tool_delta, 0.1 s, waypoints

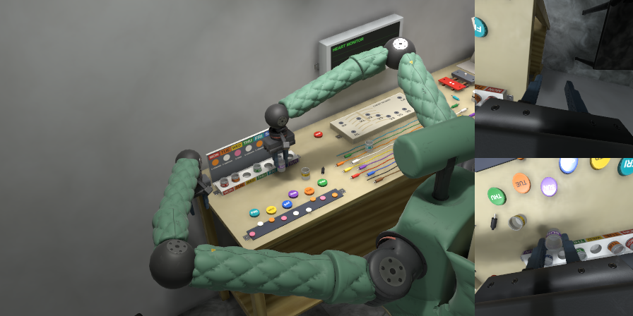R 23 1181 1495, 0 100 -1, -88 0 -47, 31. L -282 1191 1287, 0 100 0, -88 0 -47, 45. Base. Camera 1279, -7 61 79, 99 12 0

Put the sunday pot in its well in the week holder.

R433433496500499500495 L499500501500500500500 B500500500
